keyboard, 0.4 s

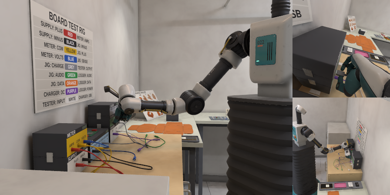R -158 234 1239, -41 90 16, 22 -7 97, 8, tips 16 30 107, 18 62 110, 7 45 63, -10 43 56, -22 42 51. Base. Camera 1198, 0 8 100, 100 1 0

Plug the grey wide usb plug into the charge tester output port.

> d16 f5 s3 k3 q4 j1 z3 thumb 1 2 -1 index 0 0 -1 middle 0 -1 10 ring 0 -2 4 little -1 -1 5
